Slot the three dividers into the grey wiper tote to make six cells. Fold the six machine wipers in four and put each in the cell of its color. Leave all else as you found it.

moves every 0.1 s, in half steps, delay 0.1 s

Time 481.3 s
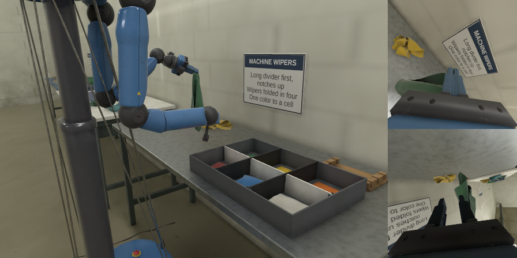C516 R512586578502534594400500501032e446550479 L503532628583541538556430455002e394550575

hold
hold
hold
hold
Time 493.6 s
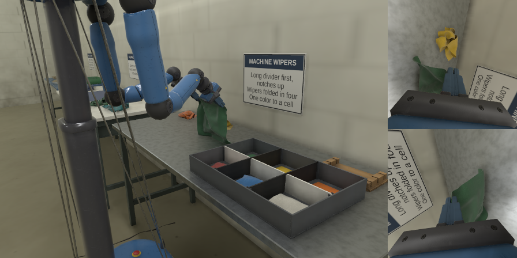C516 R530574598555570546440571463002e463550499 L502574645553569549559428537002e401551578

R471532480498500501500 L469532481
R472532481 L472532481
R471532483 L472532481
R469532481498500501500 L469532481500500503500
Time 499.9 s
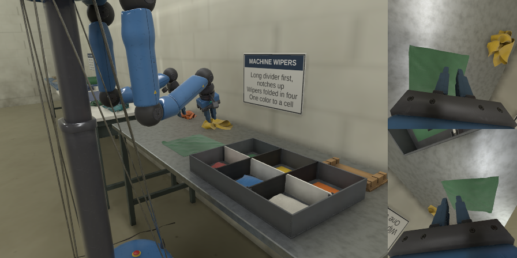C516 R518581570512590542414531459020e459551488 L481588625519596522581472552020e400551578

R518488500501500504500 L512492506498500504500
R509494498 L507496502
hold
hold
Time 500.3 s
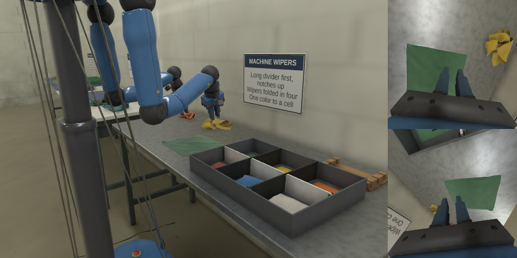C516 R520580570510590543414529459020e461551490 L483587626517596521581474552020e404551579

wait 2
B500499500
B499494500
B498485500
B497474499
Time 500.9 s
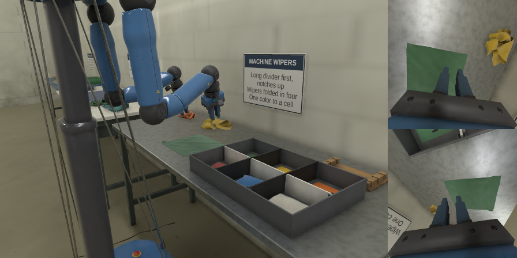C516 R520580569510590542414529459020e461551489 L483587625517596521581474553020e404551578

B497465499
B496457499
B495452499
B495451499
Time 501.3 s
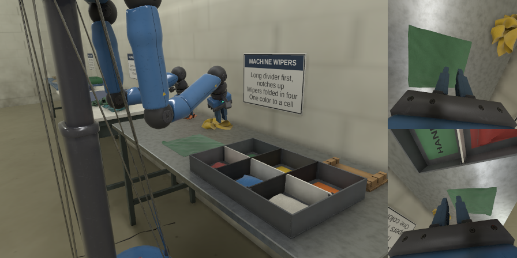C516 R528580553510590542414529459020e468551476 L491587610517596521581474552020e410551566

B495452500
B495454500
B496459499
B497466499
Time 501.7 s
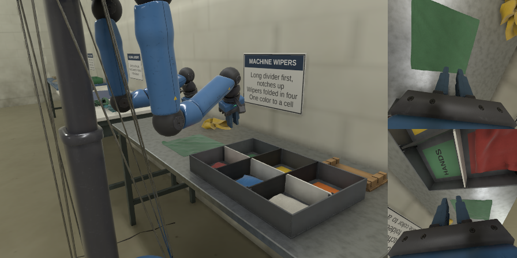C516 R539580531510590543413529459020e479551452 L501587588517596521581474552020e422551542

B497475500
B498484500
hold
hold
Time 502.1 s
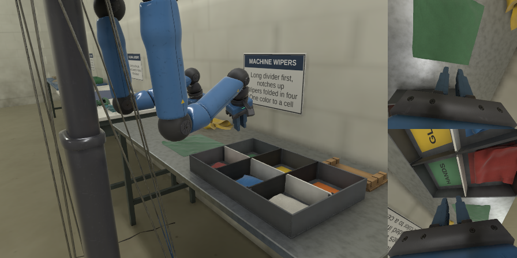C516 R542580523510590543413529459020e482551445 L505587580517596521581474552020e425551535

hold
hold
hold
hold
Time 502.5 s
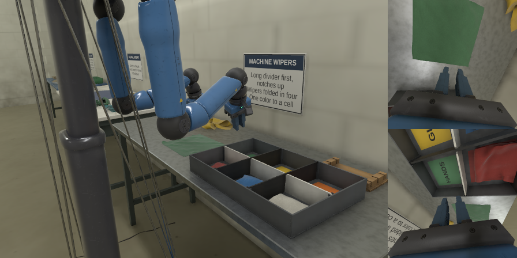C516 R541580525510590542413529459020e482551446 L504587582517596521581474552020e425551535

R506500495503500503528 L508502494503500503538 B500500500
R510500497504500505500 L513510494504500505500
R516500497505500509500 L519518495505500509500
R519498498507498512500 L526522494506498511500
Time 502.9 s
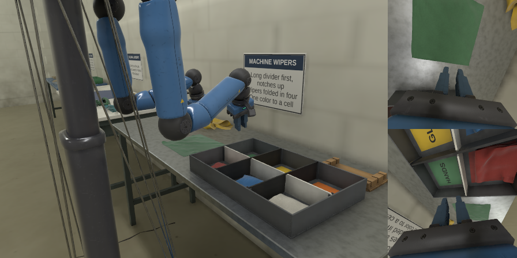C516 R543580524508589544413528460020e483551446 L507589580514596523582475551020e426551536

R528498493510498512500 L532526489509498514500
R532498489511500517500 L537530485510500518500
R527496486515500519500 L530532486511500520500
R519496485518500519500 L516534492514498520500
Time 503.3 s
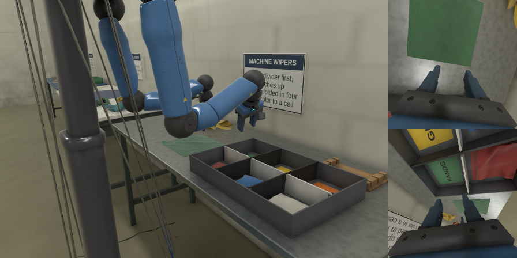C516 R550579522495585553410519461048e488550448 L514596578501595531585483551058e438549538

R506494482519500520500 L499534498518498522500
R496490480522502521500 L488534504520498522500
R494488479524504520500 L482534507520498522500
R492488478525502521500 L479534506519498523500
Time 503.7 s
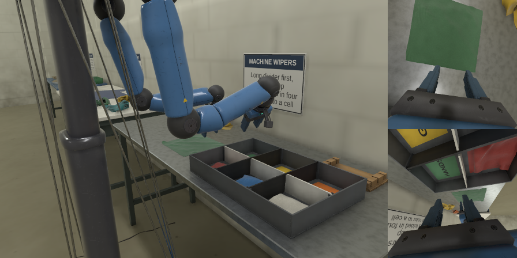C516 R550577518484573566407511465048e488550446 L513604579484588544586491550058e444548538

R494488477525502521500 L481534505519498523500
R497488477523502522500 L481534505519498523500
R497488477524502520500 L482536507516500520500
R496488480524504517500 L484540508513500516500
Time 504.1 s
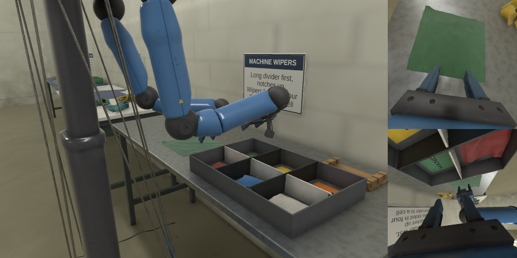C516 R549575514475558578405503468048e488550445 L509611580470578554586498551058e448547537

R496488483520504512500 L488538510506500508500
R499488486515504506500 L491536508
R500490490511504504500 L495528507
R499494493508502504500 L497520505
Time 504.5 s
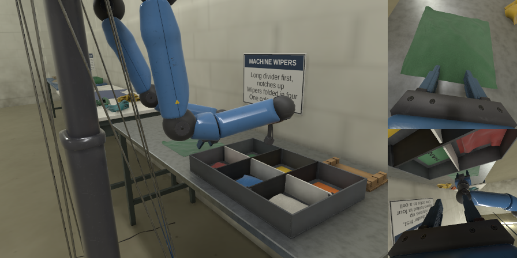C516 R549572510474544586404500471048e486550443 L507620582466574558586500550058e453545538

L500510503
L500504500
hold
hold
hold
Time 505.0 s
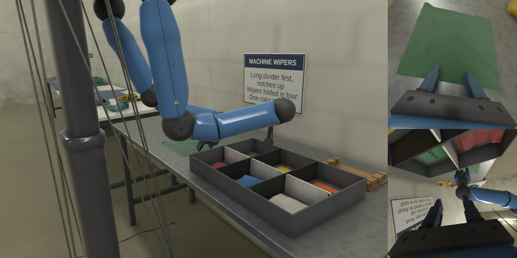C516 R549572509474542587404500471048e486550443 L506621582466575558586500550058e454545538

hold
R498500501 L498498501
hold
L498500501
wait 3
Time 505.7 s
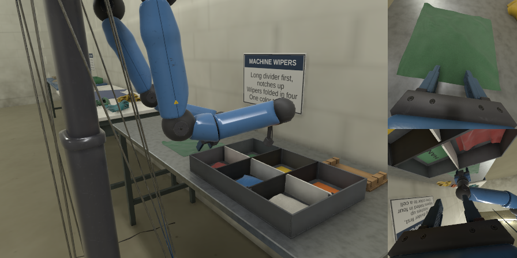C516 R549572509474542587404500471048e486550443 L506621582466575558586500550058e453545538

L500500500
L500502500
L500504500
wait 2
L500502500
L500504500
L500504500
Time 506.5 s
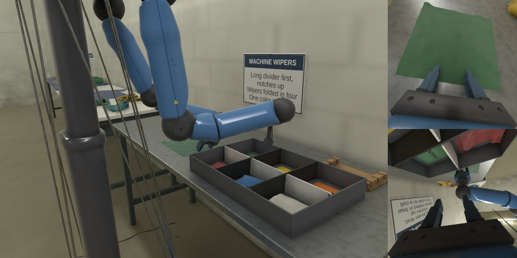C516 R549572509474542587404500471048e486550443 L506622582466574558586500550058e454545538

L500504500500500500500
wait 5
L500506500500500500490
L500504500
hold
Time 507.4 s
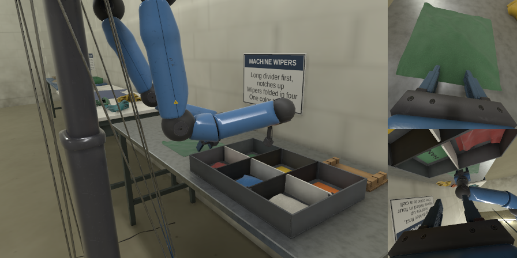C516 R549572509474542587404500471048e486550443 L506622582466574558586500550058e455545538

hold
hold
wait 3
L498506501499500498490
hold
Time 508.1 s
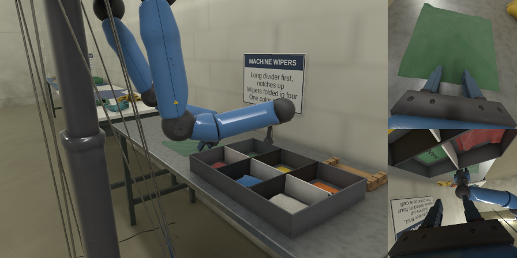C516 R549572509474542587404500471048e486550443 L506622582466574558586500550048e454545538

L498504501
hold
hold
L498506501500500500497
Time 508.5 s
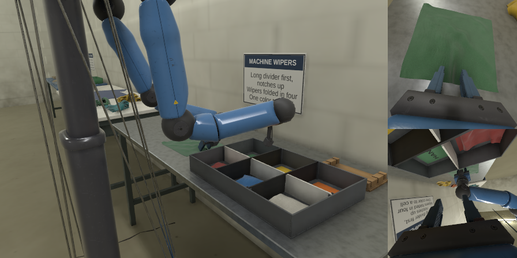C516 R549572509474542587404500471048e486550443 L506622582466574558586500550038e454545538

hold
hold
hold
hold
L498504501499500498490
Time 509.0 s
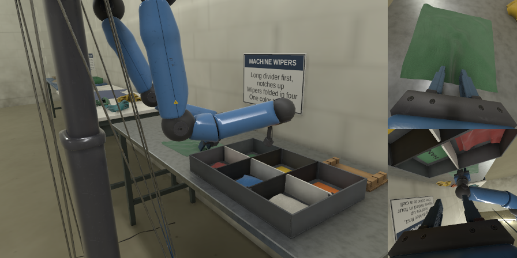C516 R549572509474542587404500471048e486550443 L506622582466574558586500550035e454545538

hold
L498506501
hold
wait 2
L498506501500500500490
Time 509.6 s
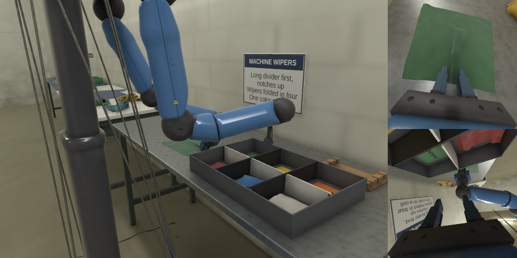C516 R549572509474542587404500471048e486550443 L506622582467574558586499550026e454545538

hold
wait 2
L498504501
L500504503498500501497
hold
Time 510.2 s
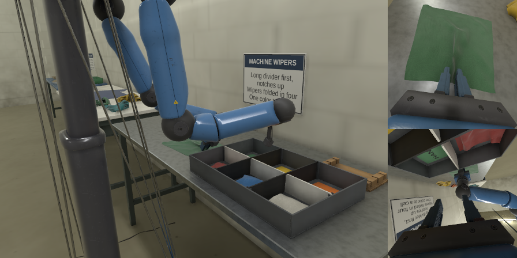C516 R549572509474542587404500471048e486550443 L506622582466574558586500550014e454545538

hold
L500506500
hold
hold
L498506501499500498493
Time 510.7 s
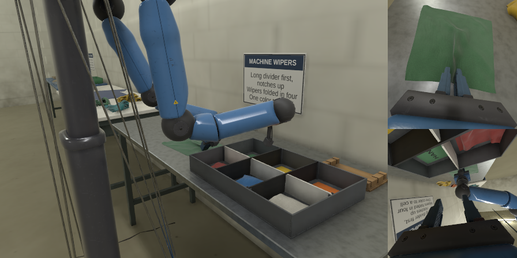C516 R549572509474542587404500471048e486550443 L506622582466574558586500550014e455544538

R501500502 L498504501499500498493
L498504501499500498493
hold
L498506501500500500495
